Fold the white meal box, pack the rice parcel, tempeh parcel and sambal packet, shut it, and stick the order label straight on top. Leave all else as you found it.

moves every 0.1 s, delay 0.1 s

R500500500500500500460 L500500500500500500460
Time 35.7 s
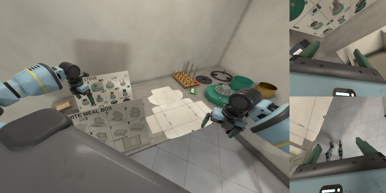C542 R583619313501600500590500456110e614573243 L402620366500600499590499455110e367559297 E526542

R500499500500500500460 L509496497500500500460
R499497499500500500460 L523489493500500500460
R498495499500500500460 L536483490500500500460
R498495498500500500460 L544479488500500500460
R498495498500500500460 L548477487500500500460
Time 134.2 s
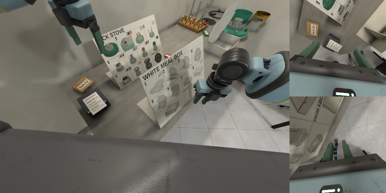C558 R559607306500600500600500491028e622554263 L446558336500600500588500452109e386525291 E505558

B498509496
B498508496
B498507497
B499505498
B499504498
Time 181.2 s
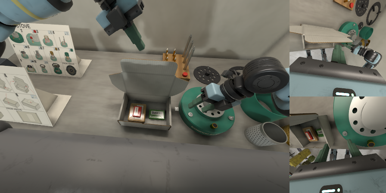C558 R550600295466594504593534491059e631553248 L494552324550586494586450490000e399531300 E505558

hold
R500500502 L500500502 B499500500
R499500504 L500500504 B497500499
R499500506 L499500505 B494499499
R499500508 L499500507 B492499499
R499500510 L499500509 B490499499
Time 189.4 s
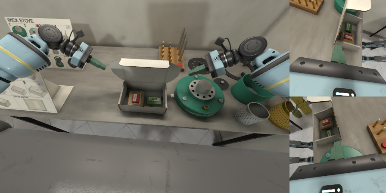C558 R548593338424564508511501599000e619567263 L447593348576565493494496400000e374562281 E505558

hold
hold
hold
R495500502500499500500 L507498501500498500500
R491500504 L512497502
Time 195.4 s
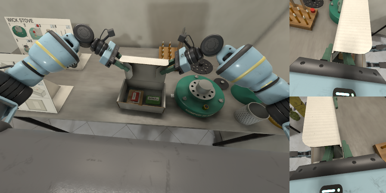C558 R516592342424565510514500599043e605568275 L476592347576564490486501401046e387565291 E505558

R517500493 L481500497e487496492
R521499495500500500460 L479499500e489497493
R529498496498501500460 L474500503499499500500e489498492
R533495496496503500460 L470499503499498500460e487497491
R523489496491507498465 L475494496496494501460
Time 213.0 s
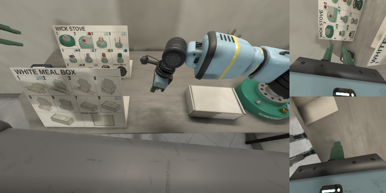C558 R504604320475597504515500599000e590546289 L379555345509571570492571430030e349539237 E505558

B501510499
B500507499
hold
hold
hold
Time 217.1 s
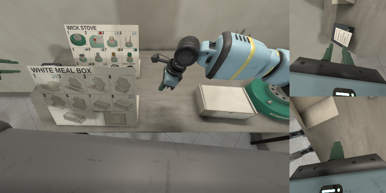C558 R515603323475597505516500599000e598546285 L342589347502571571497571429030e347541231 E505558

R517500504500501500500 L517500508500501500500 B495514503
R518500504 L518501508 B495514503
R518500503500501500500e511497493 L519501508 B494515504
R518500503 L520500508500501500500 B494515504
R519500503500501500500 L520499508 B494516504
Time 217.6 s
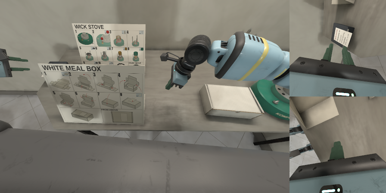C558 R525604325475597505517500598000e604546281 L352589351503571570496571429030e347542235 E505558

R519500504 L520500509 B494516503
R519500504 L521500509500501500500 B494516503
R520500504500501500500 L520500508 B494516504
R520500504 L520500508 B494516504
R520500504500501500500 L520500508500501499500 B494516504
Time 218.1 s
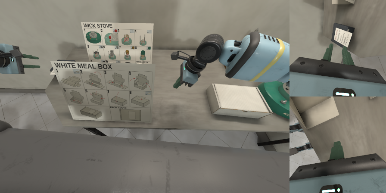C558 R534604326475597505519500598000e610546277 L361589355504571570495571429030e349543240 E505558

R520500504 L521500509 B494516504
R519500503500501500500 L520500509500501500500 B494516504
R518499503e509496492 L520500508 B494515504
R518500503 L519500507500501500500e502499511 B494515503
R519500503500501500500 L519499507e503498511 B494515503
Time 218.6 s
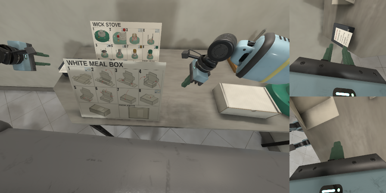C558 R544603328475597505520500598000e615546273 L372589359505571570495571429030e351544245 E505558

R518500503 L518499508e503499510 B494514503
R516500503 L517502506500501500500 B495513504
R516500502 L517500506 B495513503
R515501502500501500500 L516500506 B495513503
R514500502 L515500506 B496512502
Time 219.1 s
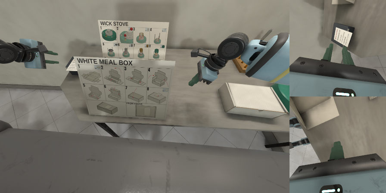C558 R553603330475597505521500598000e618545269 L382589363506571571493571430030e352544251 E505558

R512500502 L513500505 B496510503
R512500502 L513500505500501500500 B496509502
R511500502 L511500504 B497509502
R510499502501501500500 L510500503 B497508502
R507500502 L508501504 B497507502
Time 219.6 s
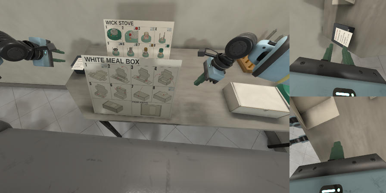C558 R560603331475597506522500598000e621546266 L389589365507570571493571430030e354545256 E505558

R507500501 L507500503 B498505501
R506500500 L506499502 B499504501
R505500501 L505500502 B499503501
L503500501500501500500 B499503501
R501500500 L501500500
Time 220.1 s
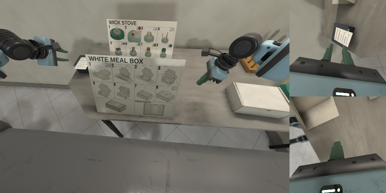C558 R564603331475597506523499597000e622546265 L392589367507571571493571430030e355545258 E505558

hold
hold
L500501500501500500500
L500508499506500500500
L499516498511499499500
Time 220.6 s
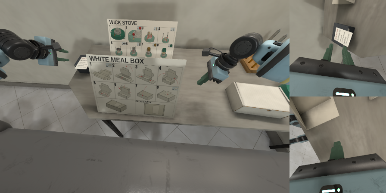C558 R564604331475597506523499597000e622546265 L392589367508569572492572431030e355546257 E505558

L500521497514499499500
L501522496515500499500
L502521496515500499500e498516490
L501520497514500499500e499519491
L500520498513500499500e501521494
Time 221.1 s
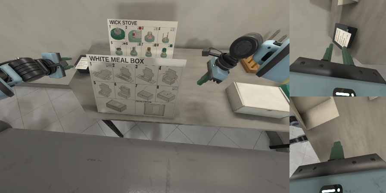C558 R564604331475597506523499597000e622546265 L393601365508549587495587452030e353553251 E505558

L501518498513500499500e502523494
L501519498514500499500e503527492
L502520499513500499500e506532494
L501522504511500499500
L501521508508500499500
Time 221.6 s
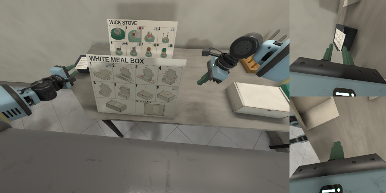C558 R564603331475597506523499597000e622546265 L393610365509528595497596472030e355564249 E505558

L501514506505500500500
hold
hold
L500500501
L500501509
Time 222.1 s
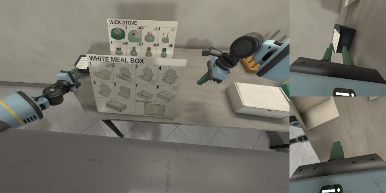C558 R564603331475597506523499597000e622546265 L393615367509520598498598480030e358573249 E505558

L501502516
L501502517
L501501514
L501500512
L501500510
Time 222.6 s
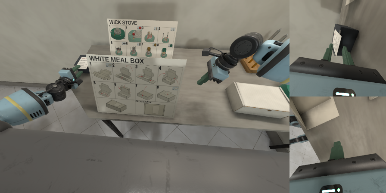C558 R564603331475597506523499597000e622546264 L394616373509520598498598480030e361576253 E505558

L501500506
hold
hold
L500499500500500500470
hold
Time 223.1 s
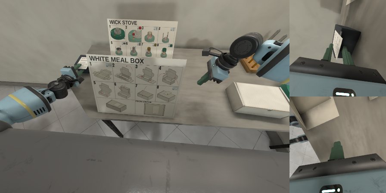C558 R564603331475597506523499597000e622546265 L394616376509521597498598479030e362577255 E505558

hold
hold
R501498500 L499500500
R503488500 L499495500
R506477501 L500486501
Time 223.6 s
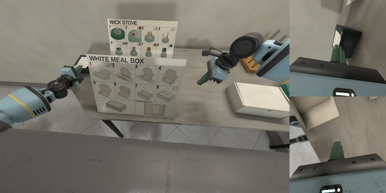C558 R564603331475597506523499597000e622546264 L394615376509520598498598480000e362577255 E505558

R507471500 L500477501
R508470500 L500473500
R508472500 L500469499
R507476501 L501466498
R504485501e501491498 L502457497
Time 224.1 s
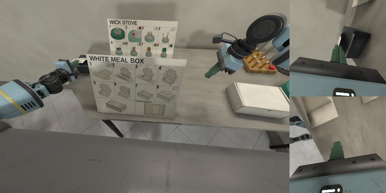C558 R568588331475597507523499597000e624540263 L394602376509521597498598479000e358566255 E505558

R501495500 L503451497
L504447496
L505446496
L507446496500500499500
L510447496
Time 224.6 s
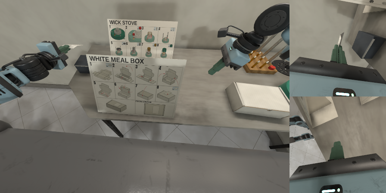C558 R569585332475597506523499597000e623539263 L396575374509521597498598479000e354553253 E505558

L519452494
L529456492
L540466491e506495516
L547474491e511498524
L551481491e515503529
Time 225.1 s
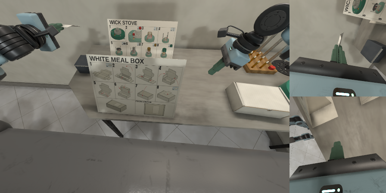C558 R569585332475597506523499597000e623539263 L408554371509521597498598479000e355549257 E505558

L552486490e517506531
L544490491e517505528
L534493494e514503522
L518495497
L506499499
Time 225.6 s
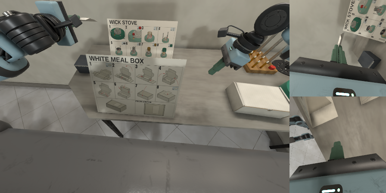C558 R569585332475597506523499597000e623539263 L433546365509521597498598479000e364551272 E505558

hold
hold
hold
B500499500
B500497500
B500494500
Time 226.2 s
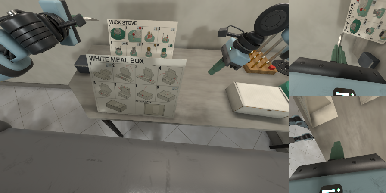C558 R569585331475597506523499597000e624539263 L434546365509521597498598479000e364551273 E505558

B500491499
B500489499
B500487499
B501485499
B501482498
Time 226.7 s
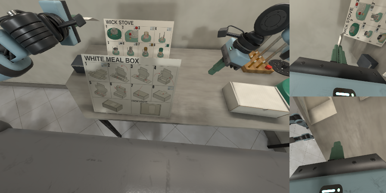C558 R569585332475597506523499597000e624539263 L434546365509521597498598479000e364551273 E505558

R501500500 B501480498
B500478498
B500476498
B500473498
B501472498
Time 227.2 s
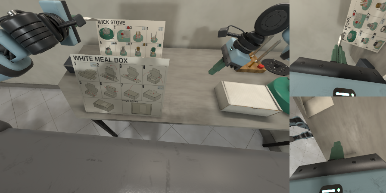C558 R569585331475597506523499597000e624539263 L434546365509521597498598479000e364551273 E505558

B501470498
B501469498
B501467498
B501466497
B501464497
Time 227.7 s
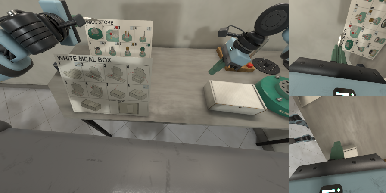C558 R569585331475597506523499597000e624539263 L434546365509521597498598479000e364551273 E505558

B501463497
B501462497
B500461497
B500461497
B501460497
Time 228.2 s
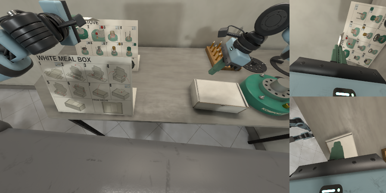C558 R569585331475597506523499597000e623539263 L434546365509521597498598479000e364551273 E505558

B501459497
B501459497
B501460497
B501459497
B501459497
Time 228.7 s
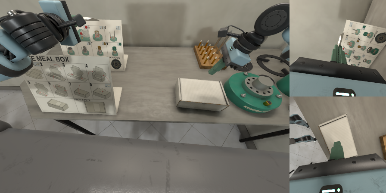C558 R569585331475597506523499597000e624539263 L434546365509521597498598479000e364551273 E505558

B501460497
B501461496
B501461497
B501462497
B501463497
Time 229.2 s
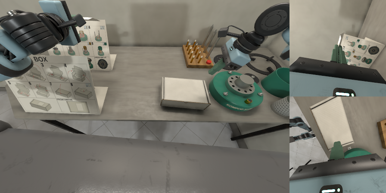C558 R569585331475597506523499597000e623539263 L434546365509521597498598479000e364551273 E505558

B500464497
B500464497
B501466497
B501468498
B501469498
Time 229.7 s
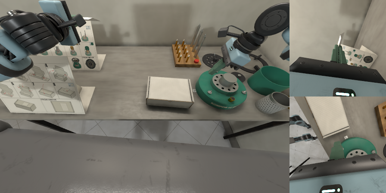C558 R569585331475597506523499597000e622539263 L434546365509521597498598479000e362551273 E505558

B501471498
B501473498
B500475498
B500476498
B500478498
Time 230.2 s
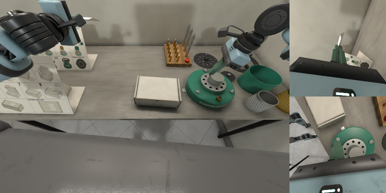C558 R569585331475597506523499597000e624539263 L434546365509521597498598479000e364551273 E505558

B501481498
B501484499
B501486499
B500488499
B500490499
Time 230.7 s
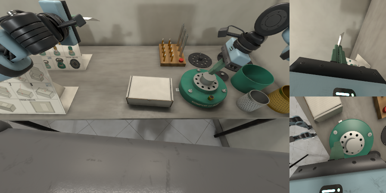C558 R569585331475597506523499597000e624539263 L434546365509521597498598479000e364551273 E505558

B500492500
B500495500
B500497500
hold
hold
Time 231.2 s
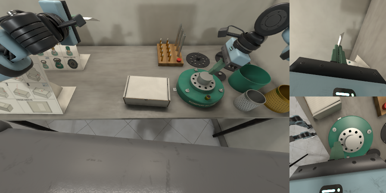C558 R569585331475597506523499597000e623539263 L434546365509521597498598479000e364551273 E505558

R498501501 L502502499
R488504503500499500500 L512511496
R476509506500498500500 L525522493
R465513510500497500500 L535531491
R459515512500497500500 L539535488
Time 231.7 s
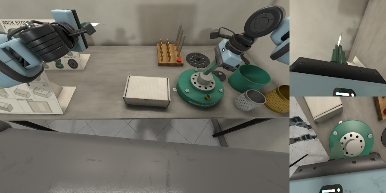C558 R560589334475597506520500598000e619540268 L443554363509521597498598479000e369556277 E505558

R456515512500496500500e473504527 L541536485
R455515512500496500500e471503526 L542534483
R456515512500497500500e469505525 L543532480
R457516511500497500500e469507523 L543529478
R457515512500496500500e467507522 L544526475e537523517
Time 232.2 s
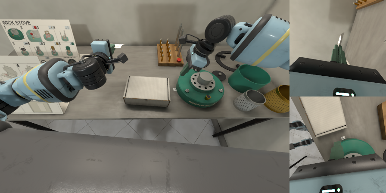C558 R539596340475597503514500599000e607543280 L463570354509521597498598479000e381567285 E505558

R460514511500496500500e467507519 L543524473e539522514
R467511509 L543522471e541522511
R475510507501498500500 L544524470e544524508
R487505504 L543522471e545523506
L543522471e546522503
